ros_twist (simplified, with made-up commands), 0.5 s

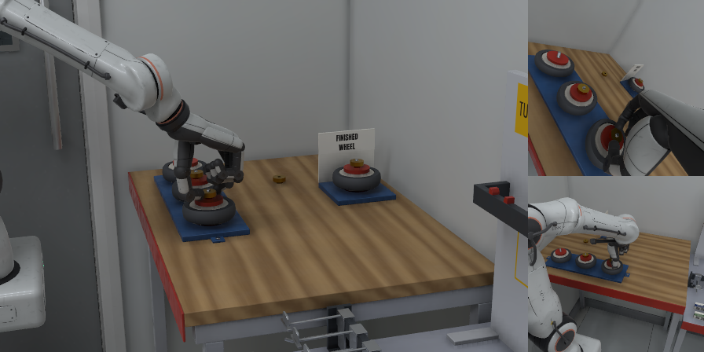R 513 -48 60, 4 2 -100, 91 42 5, 10, tips 25 44 154, 25 89 156, 9 61 103, -14 57 92, -30 56 83. Base. Camera 220 -1579 590, 24 92 -30, 97 -26 -2

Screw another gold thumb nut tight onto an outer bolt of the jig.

twist: {linear: {x: -0.003, y: 0.001, z: -0.002}, angular: {x: 0.01, y: 0.01, z: -0.52}}
gripper: {position: 0.000}
thumb: {thumb_x: 0.000, thumb_y: 0.016, thumb_z: -0.005}
index: {index_x: 0.003, index_y: -0.013, index_z: -0.007}
middle: {middle_x: 0.000, middle_y: 0.000, middle_z: -0.013}
ring: {ring_x: 0.000, ring_y: 0.003, ring_z: -0.011}
little: {little_x: 0.000, little_y: 0.003, little_z: -0.008}
cmd_vel: {linear: {x: 0.000, y: 0.000}, angular: {z: 0.000}}
